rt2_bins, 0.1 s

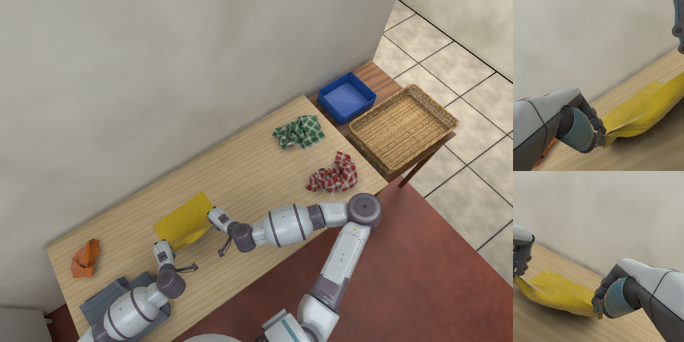R 644 -202 148, 30 15 -94, 95 1 31, 0, tips 19 55 153, 30 65 155, 3 60 154. L 668 32 99, 31 0 -95, -95 0 -31, 0, tips 20 -47 154, 31 -63 155, 3 -60 154. Base. Camera 175 -168 1500, 38 -22 -90, -56 -83 -4

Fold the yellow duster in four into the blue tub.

0 123 128 125 128 128 128 255 128 128 128 128 128 128 128 128 128 123 128 125 129 127 128 255 128 128 128 128 128 128 128 128 128 128 128 128
